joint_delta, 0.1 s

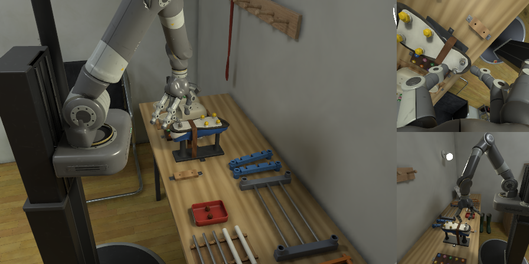R joints 0 29 55 126 -49 50 -160, 342 315 235, 0 0 -100, -69 -72 0, 49, tips 0 -46 176, 30 125 157, 0 27 178, -30 124 157. Torso joints 826. Base. Camera 305 -910 937, 8 84 -54, 100 -8 2

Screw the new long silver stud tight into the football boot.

R520518525502467509399487t500512500i500501500m500497500r500500500 B500500500
